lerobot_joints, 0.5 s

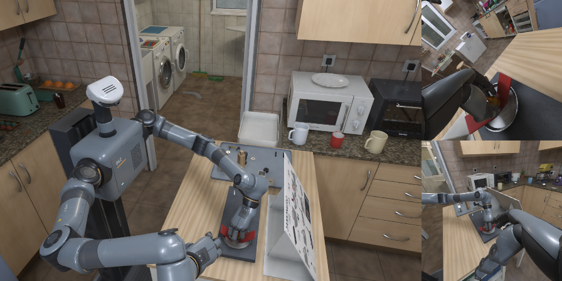R joints 65 78 -37 71 138 -98 -12, 545 -321 299, -49 43 -76, 66 75 0, 96, tips 17 -13 122, 29 106 123, 6 107 125, -18 107 121. L joints 68 21 -48 64 94 -79 -57, 616 -52 55, 0 -1 -100, 25 97 -1, 25, tips 17 -26 123, 25 -67 124, 6 -68 124, -13 -41 66. Torso joints 663. Base. Camera 755 -775 1005, -27 78 -56, 95 33 0
{"right_j1.pos": 65.1, "right_j2.pos": 78.2, "right_j3.pos": -36.7, "right_j4.pos": 71.5, "right_j5.pos": 138.0, "right_j6.pos": -98.0, "right_j7.pos": -11.7, "right_grip.pos": 100, "right_thumb_x.pos": 16.9, "right_thumb_y.pos": -12.8, "right_thumb_z.pos": 121.9, "right_index_x.pos": 29.1, "right_index_y.pos": 106.0, "right_index_z.pos": 123.5, "right_middle_x.pos": 5.6, "right_middle_y.pos": 107.0, "right_middle_z.pos": 124.6, "right_ring_x.pos": -18.0, "right_ring_y.pos": 106.9, "right_ring_z.pos": 121.1, "left_j1.pos": 68.3, "left_j2.pos": 21.2, "left_j3.pos": -47.9, "left_j4.pos": 64.3, "left_j5.pos": 93.7, "left_j6.pos": -79.5, "left_j7.pos": -57.4, "left_grip.pos": 26, "left_thumb_x.pos": 17.0, "left_thumb_y.pos": -26.4, "left_thumb_z.pos": 123.1, "left_index_x.pos": 25.4, "left_index_y.pos": -67.4, "left_index_z.pos": 124.0, "left_middle_x.pos": 5.6, "left_middle_y.pos": -68.1, "left_middle_z.pos": 123.9, "left_ring_x.pos": -13.2, "left_ring_y.pos": -40.7, "left_ring_z.pos": 65.7, "t1.pos": 662.9, "forward.pos": 0.0, "left.pos": 0.0, "turn_left.pos": 0.0}

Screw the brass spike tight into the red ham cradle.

{"right_j1.pos": 65.1, "right_j2.pos": 78.1, "right_j3.pos": -36.7, "right_j4.pos": 71.2, "right_j5.pos": 137.9, "right_j6.pos": -98.2, "right_j7.pos": -11.8, "right_grip.pos": 100, "right_thumb_x.pos": 16.8, "right_thumb_y.pos": -12.7, "right_thumb_z.pos": 121.9, "right_index_x.pos": 29.1, "right_index_y.pos": 105.9, "right_index_z.pos": 123.5, "right_middle_x.pos": 5.6, "right_middle_y.pos": 107.0, "right_middle_z.pos": 124.6, "right_ring_x.pos": -18.0, "right_ring_y.pos": 106.8, "right_ring_z.pos": 121.1, "left_j1.pos": 59.8, "left_j2.pos": 30.4, "left_j3.pos": -53.1, "left_j4.pos": 88.9, "left_j5.pos": 67.5, "left_j6.pos": -63.2, "left_j7.pos": -3.1, "left_grip.pos": 26, "left_thumb_x.pos": 16.7, "left_thumb_y.pos": -25.8, "left_thumb_z.pos": 123.6, "left_index_x.pos": 25.3, "left_index_y.pos": -65.9, "left_index_z.pos": 124.5, "left_middle_x.pos": 5.6, "left_middle_y.pos": -66.5, "left_middle_z.pos": 124.4, "left_ring_x.pos": -13.2, "left_ring_y.pos": -40.8, "left_ring_z.pos": 65.6, "t1.pos": 662.9, "forward.pos": 0.0, "left.pos": 0.0, "turn_left.pos": 0.0}
